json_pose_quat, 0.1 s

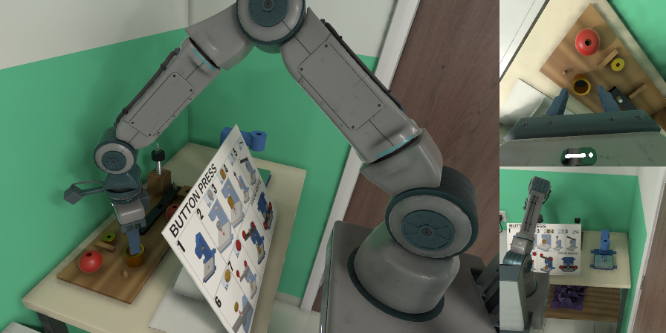R 592 21 79, 0 -1 -100, 75 -66 1, 57. Base. Camera 256 434 594, 18 -83 -52, -96 -27 11
{"arm": {"position": [0.592, 0.021, 0.079], "rotation": [0.005, 0.912, 0.409, -0.003], "gripper": 0.057}, "base": [0.000, 0.000, 0.000]}

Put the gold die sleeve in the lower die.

{"arm": {"position": [0.590, 0.021, 0.070]}}
